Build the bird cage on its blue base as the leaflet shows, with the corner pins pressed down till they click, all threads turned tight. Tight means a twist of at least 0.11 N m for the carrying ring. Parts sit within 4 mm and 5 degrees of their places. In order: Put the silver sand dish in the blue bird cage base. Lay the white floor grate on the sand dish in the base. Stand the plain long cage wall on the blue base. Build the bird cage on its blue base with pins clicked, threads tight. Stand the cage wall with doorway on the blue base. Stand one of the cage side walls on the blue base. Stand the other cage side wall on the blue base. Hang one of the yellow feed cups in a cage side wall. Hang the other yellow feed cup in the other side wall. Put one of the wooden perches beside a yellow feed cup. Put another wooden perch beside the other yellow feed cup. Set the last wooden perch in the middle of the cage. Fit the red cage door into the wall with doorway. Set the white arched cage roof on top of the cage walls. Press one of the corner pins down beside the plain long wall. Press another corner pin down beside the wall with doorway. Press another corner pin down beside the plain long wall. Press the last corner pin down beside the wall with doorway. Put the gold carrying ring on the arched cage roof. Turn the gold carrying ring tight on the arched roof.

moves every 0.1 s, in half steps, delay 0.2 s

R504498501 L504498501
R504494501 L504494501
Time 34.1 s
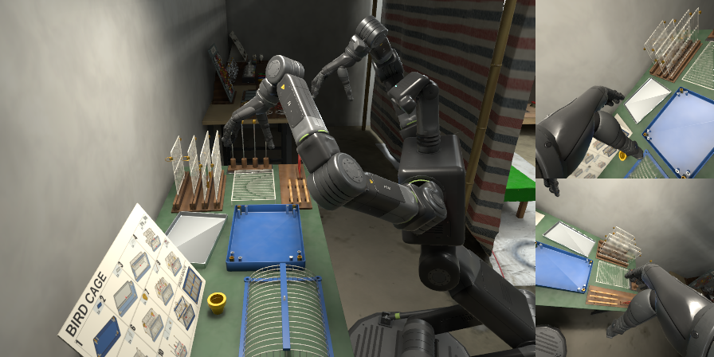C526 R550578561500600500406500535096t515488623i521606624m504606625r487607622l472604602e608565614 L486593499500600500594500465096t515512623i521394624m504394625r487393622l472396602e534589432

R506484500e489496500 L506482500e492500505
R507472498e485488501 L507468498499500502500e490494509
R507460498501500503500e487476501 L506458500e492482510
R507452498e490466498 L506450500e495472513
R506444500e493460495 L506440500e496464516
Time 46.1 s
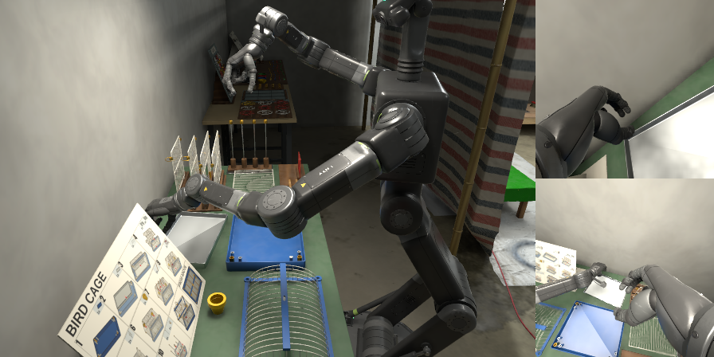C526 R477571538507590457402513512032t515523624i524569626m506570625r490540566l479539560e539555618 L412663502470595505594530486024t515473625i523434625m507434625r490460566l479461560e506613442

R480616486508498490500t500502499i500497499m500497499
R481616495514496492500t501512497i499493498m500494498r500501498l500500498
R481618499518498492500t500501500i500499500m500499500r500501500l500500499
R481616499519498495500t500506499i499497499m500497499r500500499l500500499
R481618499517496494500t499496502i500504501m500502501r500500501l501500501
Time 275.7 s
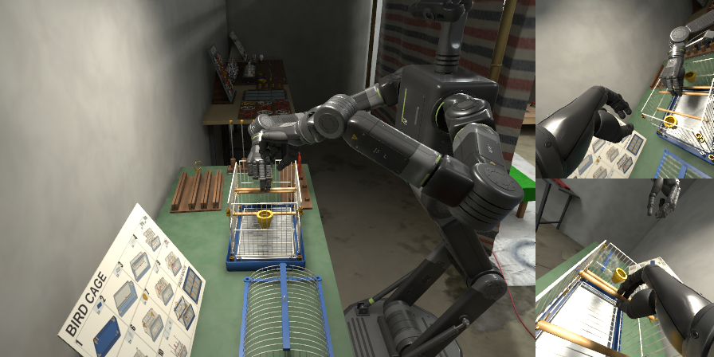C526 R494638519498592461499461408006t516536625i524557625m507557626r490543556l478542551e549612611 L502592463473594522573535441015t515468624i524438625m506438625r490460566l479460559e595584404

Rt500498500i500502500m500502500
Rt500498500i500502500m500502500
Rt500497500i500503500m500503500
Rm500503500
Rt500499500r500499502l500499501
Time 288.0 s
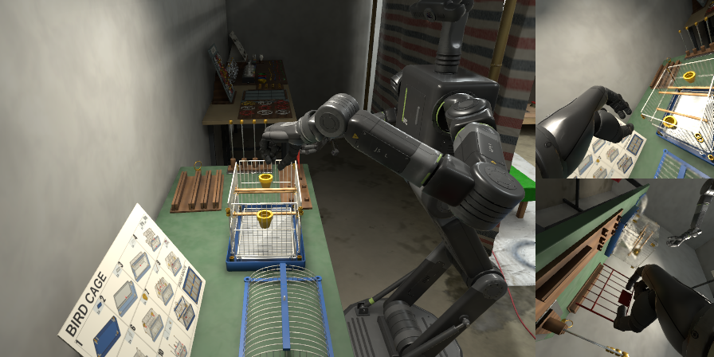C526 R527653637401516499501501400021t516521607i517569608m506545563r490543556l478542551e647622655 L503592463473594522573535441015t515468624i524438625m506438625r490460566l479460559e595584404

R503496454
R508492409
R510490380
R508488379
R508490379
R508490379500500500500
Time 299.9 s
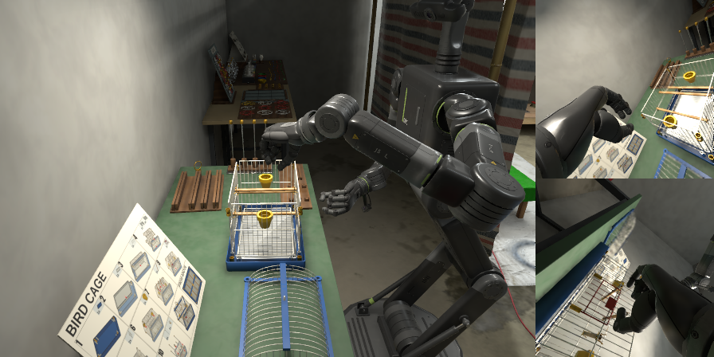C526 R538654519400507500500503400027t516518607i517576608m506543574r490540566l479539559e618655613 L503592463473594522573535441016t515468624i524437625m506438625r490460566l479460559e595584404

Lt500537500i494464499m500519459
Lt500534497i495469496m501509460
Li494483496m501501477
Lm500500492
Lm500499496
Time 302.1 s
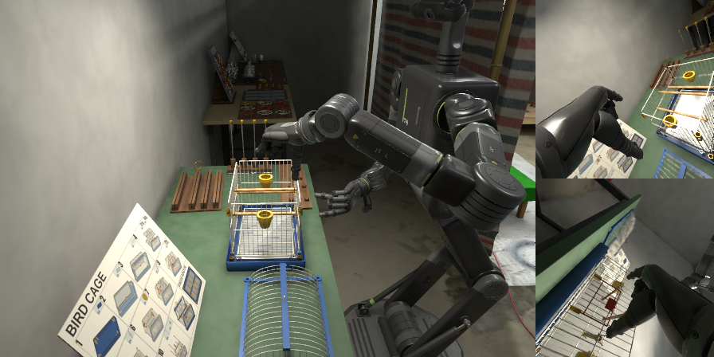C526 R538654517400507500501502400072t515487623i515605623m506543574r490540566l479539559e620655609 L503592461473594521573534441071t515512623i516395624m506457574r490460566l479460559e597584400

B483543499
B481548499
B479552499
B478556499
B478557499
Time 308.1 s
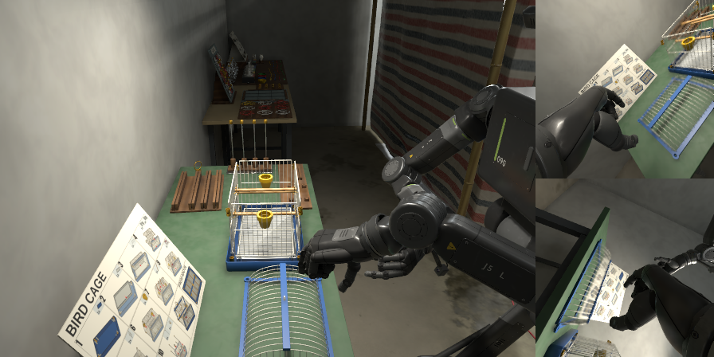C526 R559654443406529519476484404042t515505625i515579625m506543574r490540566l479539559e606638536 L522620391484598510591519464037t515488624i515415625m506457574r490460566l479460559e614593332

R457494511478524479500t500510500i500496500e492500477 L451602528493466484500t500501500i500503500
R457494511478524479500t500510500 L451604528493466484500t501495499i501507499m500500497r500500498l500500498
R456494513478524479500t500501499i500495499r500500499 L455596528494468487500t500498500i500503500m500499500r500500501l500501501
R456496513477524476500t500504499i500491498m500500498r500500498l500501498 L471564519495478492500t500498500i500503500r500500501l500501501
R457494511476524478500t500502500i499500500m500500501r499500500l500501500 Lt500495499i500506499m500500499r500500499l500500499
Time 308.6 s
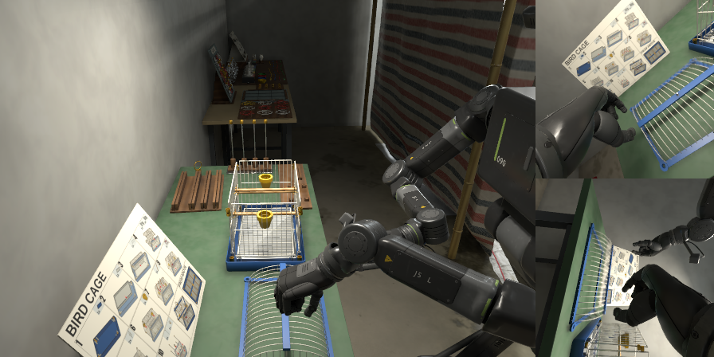C526 R548654446419551529453473416020t515521625i515569625m506543574r490540566l479539559e605639531 L510646397496600502599504490020t515477624i515428625m506457574r490460565l479460559e600604348

R457492511476526478500t500504500i500499500m500501500r499500500 Lt499500500i500501500m500500501r499500500l500499500
R459494512478524479500t500500501i500505501m500500501r500500501 Lt500496499i500504499m500501500r500500499l500500499
R456494513478524479500t500501500 Lt500502501i500498501m500500502r500500501l500500501
R454496514478524479500m500500501e485492477 Li499498501m500500501
R454496514476524478500e483490476 Le499494497
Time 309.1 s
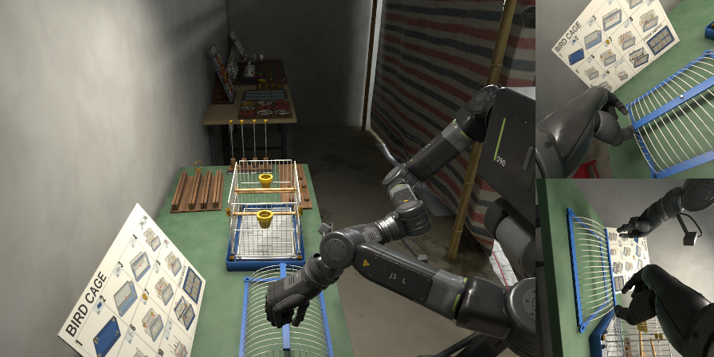C526 R536654449440573533429470436016t515525624i515567625m506543574r490540566l478540559e603639524 L506655399500600500600500500012t515472624i516434625m506457574r490460565l479461559e596607354

R456496513476524478500e483490476 L501498503t500501500
R456494515478526479500
R456494515478524479500
R456496515478524479500
R456496515477524481500
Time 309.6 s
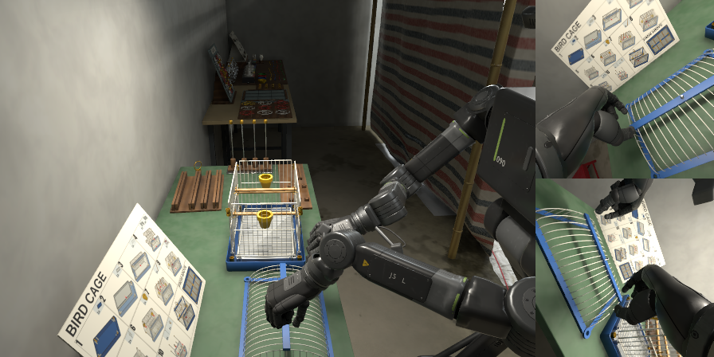C526 R527655451459587528414474456016t515525624i515568625m506544574r490540566l478540559e600637519 L506655399500600500600500500015t515474624i515431626m506457574r490460566l478461559e596607354

R455496517477524481500
R457496516476524478500
R455496517476524478500
R456498515476524478500
R457498518478524479500
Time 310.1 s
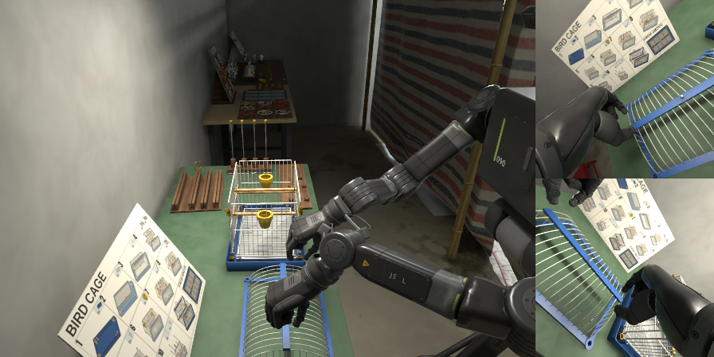C526 R515655455484598514403487482016t515525624i515568625m506544574r490540566l478540559e594632511 L506655399500600500600500500016t515475624i515431626m506457574r490460566l478461559e596607354

R460498515479524481500
R474496511485516488500
hold
hold
hold
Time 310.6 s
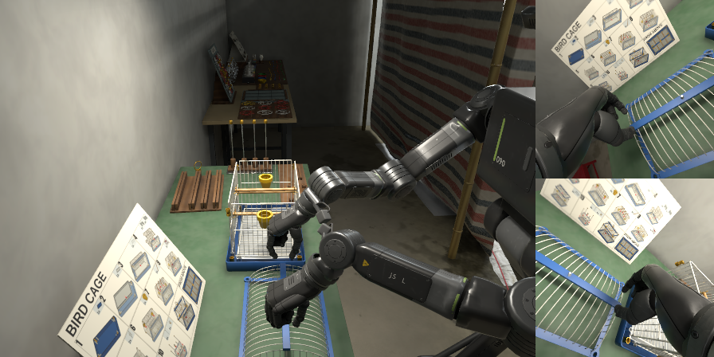C526 R506655457500600500400500500016t515525624i515568625m506544574r490540566l478540559e590627506 L506655399500600500600500500016t515475624i515431626m506457574r490460566l478461559e596607354

hold
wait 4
R504498501
hold
hold
hold
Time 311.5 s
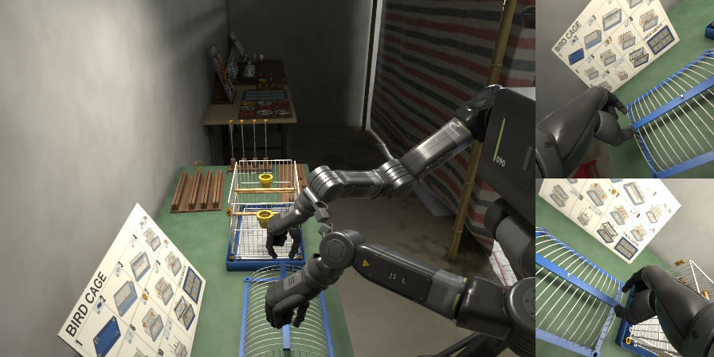C526 R506655457500600500400500500016t515525624i515568625m506544574r490540566l478540559e590627506 L506655399500600500600500500016t515475624i515431626m506457574r490460566l478461559e596607354

R503532503 L503532503
R505564504 L503564503
R506568502 L505568504
R502542501 L502544501
R502520501 L504520501
L504506501
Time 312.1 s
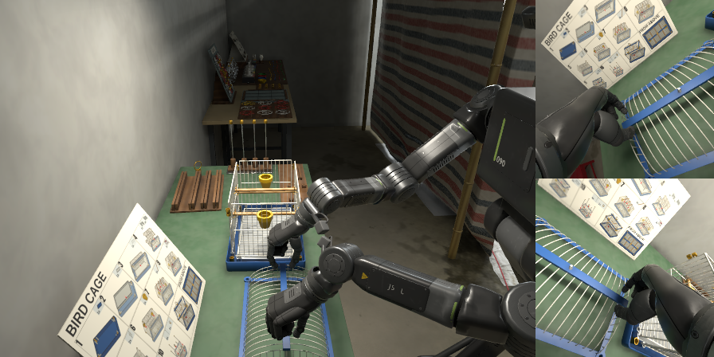C526 R507665457500600500400500500016t515525624i515569625m506544574r490540566l478540559e593630506 L506665399500600500600500500016t515475624i515431626m506457574r490460566l478461559e597611356

hold
hold
Rt500502500i500498500 Lt500497500i500505499
Rt500504500i500496500 Lt500495500i500507500
Rt500504500
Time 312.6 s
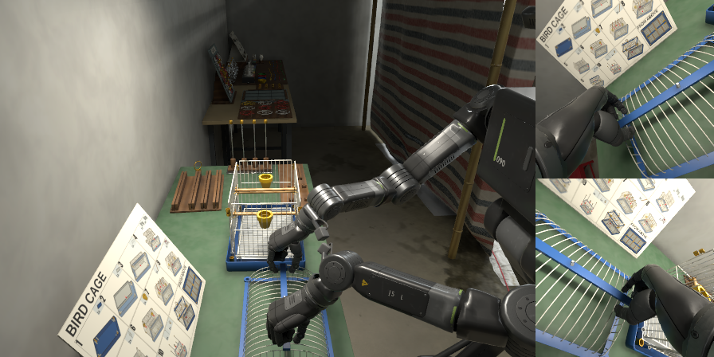C526 R507667457500600500400500500015t515526624i515568625m506544574r490540566l478540559e593630506 L506667399500600500600500500015t515474624i515432626m506457574r490460566l478461559e597612356

Rt500504500i500496500 Lt500496500i501505500
Rt500504500i500496500 Lt500496500i501507500
Ri500495500 Lt500496500i501507500
Rt500504500i500495500 Lt500496500i500501499
Rt500504500i500499500 Lt500493498i501510497
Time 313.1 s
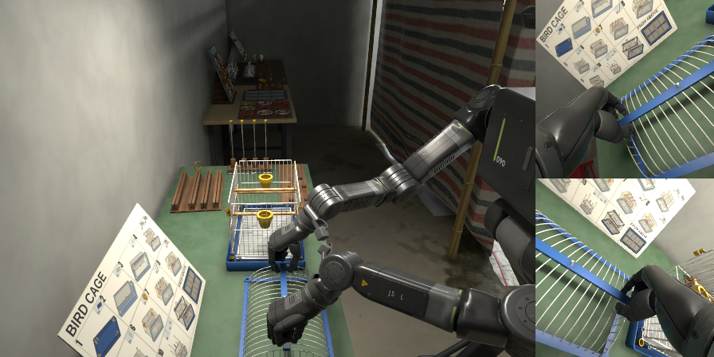C526 R507667457500600500400500500007t515531624i515563626m506544574r490540566l478540559e593630506 L506667399500600500600500500005t515468625i516440627m506457574r490460566l478461559e597612356

Rt500504500 Lt502476491i504525489m500500497r500499498l501500498
Rt500501500i500497499 L501498503t505463482i508538479r500500497
Rt501515495i503481494m500500498r500500499l501500499 Lt505460478i508541474m500500497l501500497
Rt504530486i507467484m500500497r500500497l500500497 Lt505460478i507541474m500500497r500500497
Rt506539478i509459476m500500497l501500497 Lm500500497r500500497l500500498
Ri509461476m500500497r500500497 Lm500500497r500500497l500500498
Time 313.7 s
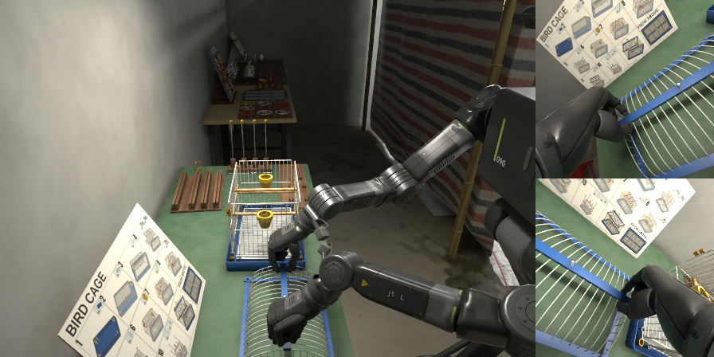C526 R507667457500600500400500500003t515534624i516560625m506544574r490540565l479540559e593630506 L506667399500600500600500500002t515466624i516442626m506457571r490460563l479461557e597612356

Rt506539478i509460476m500500497r500500497l501501498 Lm500500497r500500497l500500498
Rt505538479m500500497l500500498
Rm500500497r500500497l500500498 Lm500500497r500499497l500499498
Rm500500497r500500497l500500498
R502490501 L501488503m500500497l500499498
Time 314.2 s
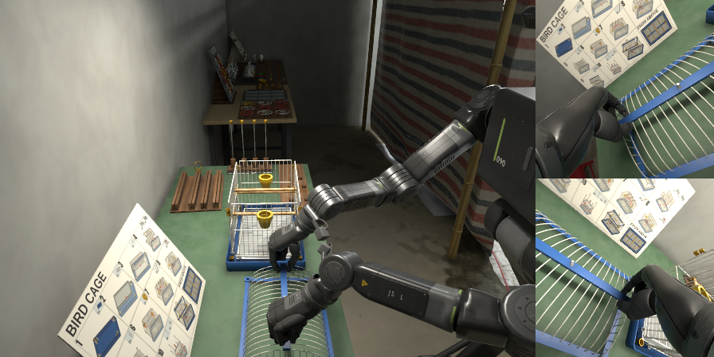C526 R507667457500600500400500500001t515536624i516560625m507544569r490540561l479540555e593631506 L506667399500600500600500500001t515466624i516442626m506456567r490460559l479461554e597612356

R502476501m500500497r500501498l500501498 L501474503
R506448502e487484506 L506446502m500499498r499499499l500499499
R512416502e481478510 L514416503
R529396503m500501498r500501499l500501499 L531398503
R555400502 L555402502r500498499
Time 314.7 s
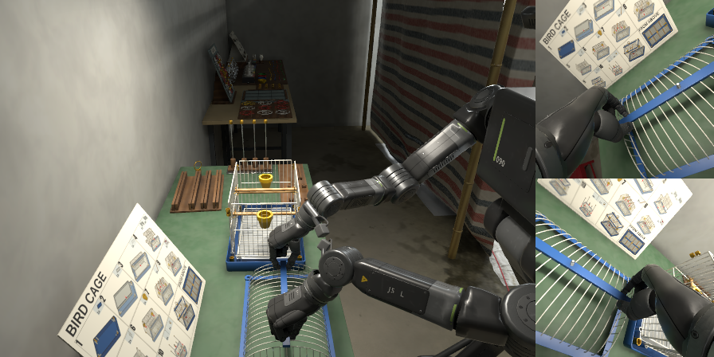C526 R507661457500600500400500500001t515536624i516560625m507544565r490541558l478541552e592628507 L507661399500600500600500500002t515465624i516441626m506456563r490459557l478459552e597609354

R574410503e496498522 L574410503e525464452
R583414502m500500499r499501499l500500499e487484540 L585414503
R585416503e473466552 L585416503
R584418505e466452553 L584418505
R584420505e462442548 L584418505
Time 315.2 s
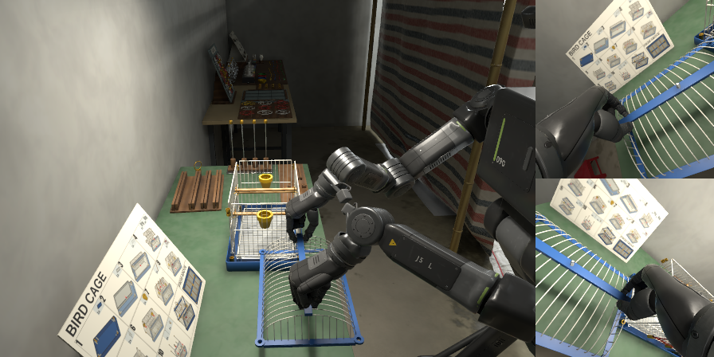C526 R522639457499600500400499500002t515536624i516560625m507545563r490542557l478542551e589625515 L521639399499600500600501500002t515465624i516441626m506455563r490457556l478459551e603600343

R584418505e461432541 L584418505
R585418503e462424532 L585418503
R585418503e461408530 L585418503
R583416502e457378533 L585418503
R584416505e460354536 L584418505
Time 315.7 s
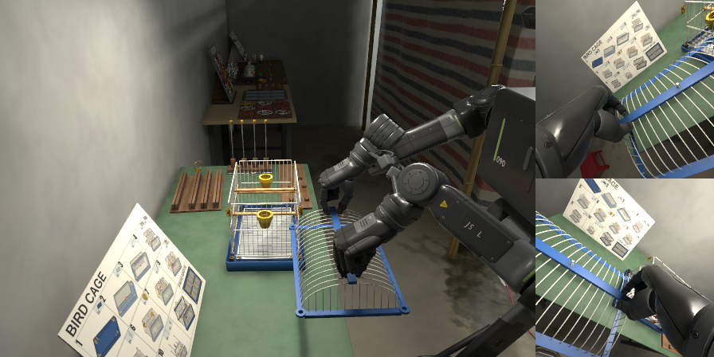C526 R542619457499600500400499500002t515536624i516560625m507545563r490542556l478542551e580609525 L542619400499600500600501500002t515465624i516441626m506455563r490457556l478459551e609592335

R566434506e475376527 L567434504
R536464506e490432515 L537464504
R512488502
hold
hold
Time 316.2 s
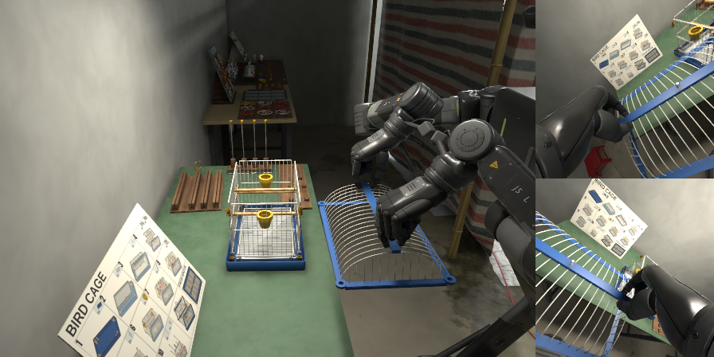C526 R557605458499600500400499500002t515536624i516560625m507545563r490542556l478542551e575587531 L557605400499600500600501500002t515465624i516441626m506455563r490457556l478459551e611586333

L501496503
hold
hold
hold
hold
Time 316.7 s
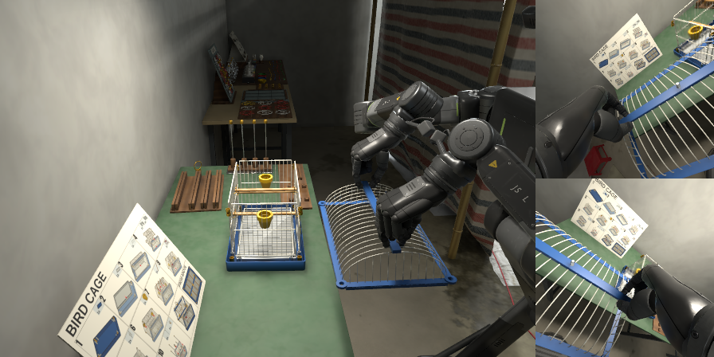C526 R557605458500600500400500500002t515536624i516560625m507545563r490542556l478542551e575586531 L556605400500600500600500500002t515465624i516441626m506455563r490457556l478459551e611586333

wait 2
B501498500
B504490500
B509480500
B514469500
B518460500
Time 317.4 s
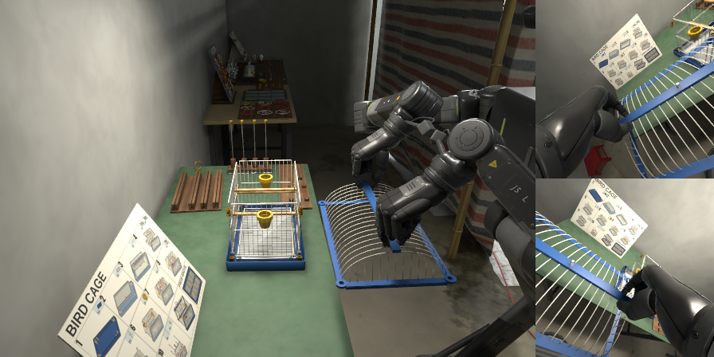C526 R556605459500600500400500500002t515536624i516560625m507545563r490542556l478542551e573587535 L556605401500600501600500500002t515465624i516441626m506455563r490457556l478459551e608586337

B521452500
B523447500
B525443500
B527440500
B526441499
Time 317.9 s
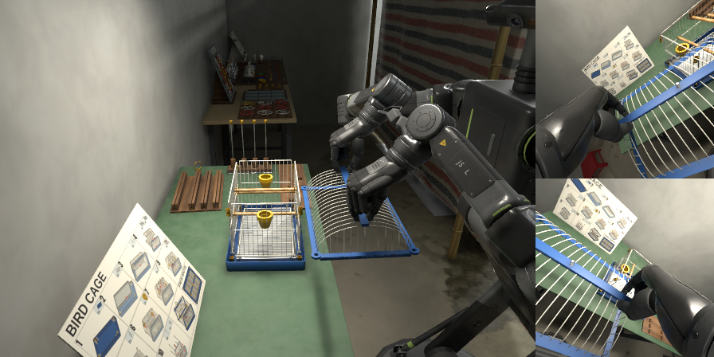C526 R544605485500600500400500500002t515536624i516560625m507545563r490542556l478542551e561587562 L544605428500600500600500500002t515465624i516441626m506455563r490457556l478459551e596586364

B525443499
B524446500
B522452500
B518459500
B514468500
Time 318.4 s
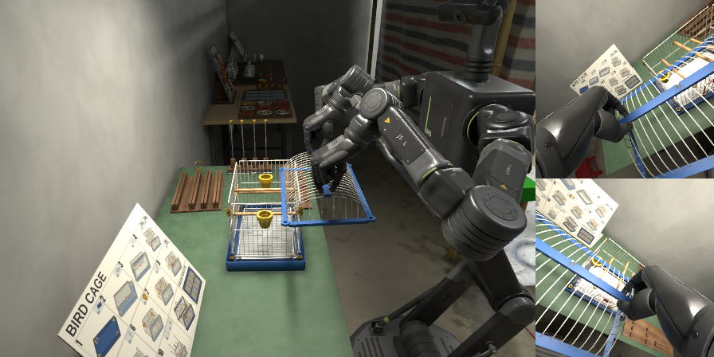C526 R530605516500600500400500500002t515536624i516560625m507545563r490542556l478542551e547586591 L530605459500600500600500500002t515465624i516441626m506455563r490457556l478459551e583586393

B510477500
B506488500
hold
hold
hold
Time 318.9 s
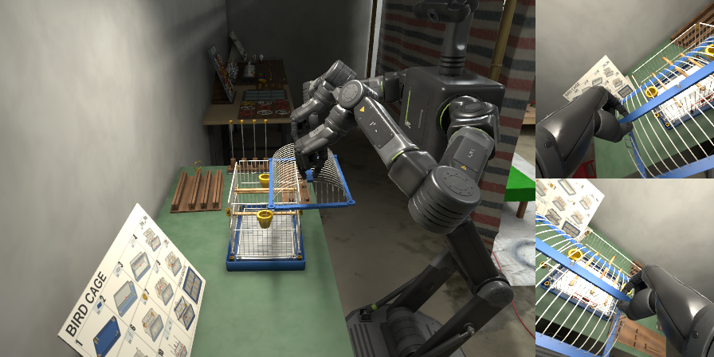C526 R524605530500600499400500500002t515536624i516560625m507545563r490542556l478542551e542586601 L524605472500600500600500500002t515465624i516441626m506455563r490457556l478459551e579586404

hold
R499498508500500500500
hold
Rt507538479r500501499 Lt507462479
hold
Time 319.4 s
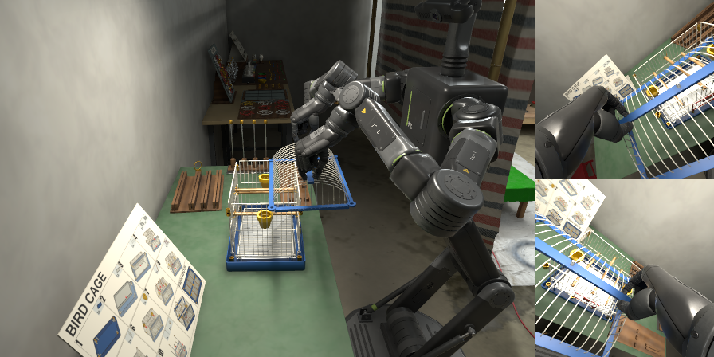C526 R524605528500600500400500500002t515536624i516560625m507545563r490542556l478542551e542586602 L524605471500600500600500500002t515465624i516441626m506455563r490457556l478459551e578586404

hold
R465498525499500502500e507472537 L465496525499500502500
R427498551500500504500e515448572 L426496553500500504500
R400496571e521458579 L402496571
R400496571499500504500e521484562 L402498571499500504500
